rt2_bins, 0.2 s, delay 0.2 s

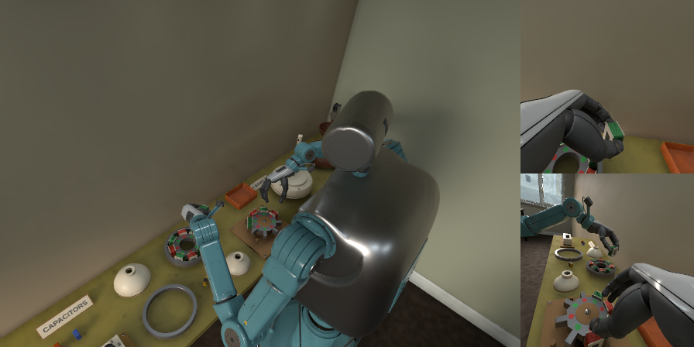R 362 -66 907, -30 41 -86, 66 74 12, 41, tips 15 19 124, 21 75 125, 4 74 125. L 496 175 922, 28 -71 -65, -93 -37 1, 25, tips 17 -25 124, 21 -66 125, 4 -66 125. Base. Camera -91 605 1733, 47 -59 -65, -74 -67 8

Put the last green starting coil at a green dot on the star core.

0 128 128 128 128 128 128 147 128 128 128 128 128 128 128 128 128 128 128 128 128 128 128 226 128 128 128 128 128 128 128 128 128 113 90 128
